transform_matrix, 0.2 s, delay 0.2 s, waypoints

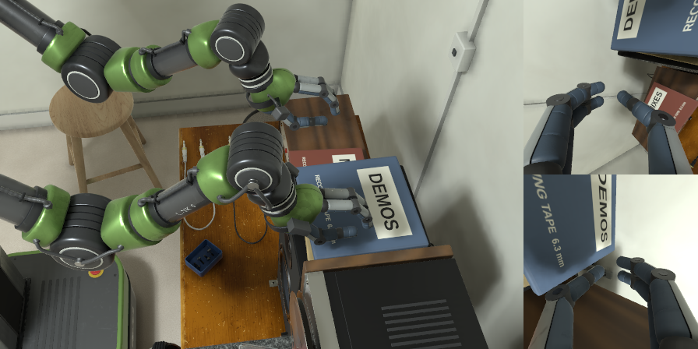R 780 -323 523, 86 -3 -51, 51 10 86, 17, tips 0 -18 145, 12 17 146, -12 17 146. L 780 -78 522, 85 -9 -51, -52 -11 -85, 18, tips 0 18 146, 12 -17 147, -12 -17 147. Camera 574 -789 1291, 7 60 -79, 99 -12 0
right matrix: -0.031 0.508 0.861 0.780 0.994 0.104 -0.026 -0.323 -0.102 0.855 -0.508 0.523; gripper: 0.017; thumb: 0.000 -0.018 0.145; index: 0.012 0.017 0.146; middle: -0.012 0.017 0.146
left matrix: -0.018 -0.521 0.853 0.780 -0.990 -0.107 -0.086 -0.078 0.136 -0.847 -0.514 0.522; gripper: 0.018; thumb: 0.000 0.018 0.146; index: 0.012 -0.017 0.147; middle: -0.012 -0.017 0.147

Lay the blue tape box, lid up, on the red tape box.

right matrix: -0.037 0.510 0.860 0.770 0.994 0.107 -0.020 -0.366 -0.102 0.854 -0.511 0.522; gripper: 0.018; thumb: 0.000 -0.017 0.145; index: 0.012 0.017 0.147; middle: -0.012 0.017 0.147
left matrix: -0.014 -0.521 0.854 0.767 -0.991 -0.109 -0.083 -0.121 0.137 -0.847 -0.514 0.522; index: 0.012 -0.017 0.146; middle: -0.012 -0.017 0.146
